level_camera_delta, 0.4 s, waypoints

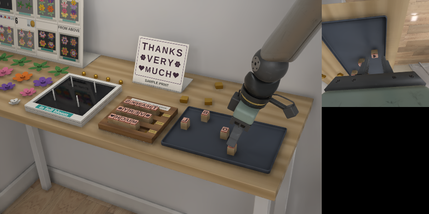R 156 646 847, -26 96 13, -44 0 -90, 35. Base. Camera 705, -2 55 84, 100 4 0

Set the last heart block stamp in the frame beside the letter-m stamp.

R501528501 B500500500
